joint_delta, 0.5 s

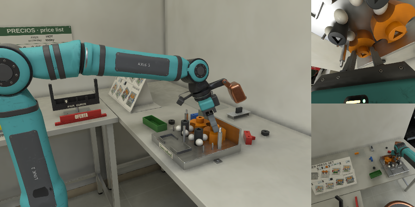R joints -17 -9 110 -11 60 29, 617 137 87, 37 -5 -93, 14 99 0, 41. Camera 341 -632 446, 7 94 -32, 100 -9 -3

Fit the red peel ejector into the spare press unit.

R508506455519533447500
